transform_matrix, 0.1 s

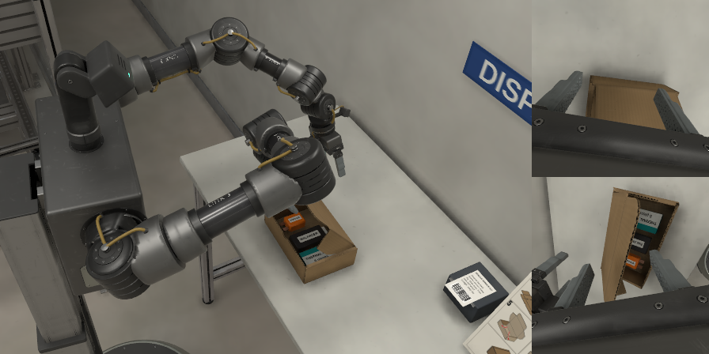R 545 -4 1145, 45 7 -89, -73 -54 -42, 78. L 702 148 1079, 23 -19 -95, 10 -97 22, 100. Base. Camera 88 -950 2260, 25 66 -71, 95 -32 4
right matrix: 0.505 -0.733 0.455 0.545 -0.840 -0.538 0.066 -0.004 0.196 -0.415 -0.888 1.145; gripper: 0.078
left matrix: 0.967 0.102 0.232 0.702 0.149 -0.970 -0.194 0.148 0.205 0.222 -0.953 1.079; gripper: 0.100
base: 0.000 0.000 0.000

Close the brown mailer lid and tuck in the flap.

right matrix: 0.347 -0.829 0.439 0.560 -0.933 -0.353 0.071 0.009 0.097 -0.434 -0.896 1.140
left matrix: 0.970 0.085 0.228 0.710 0.133 -0.969 -0.206 0.115 0.203 0.231 -0.952 1.038
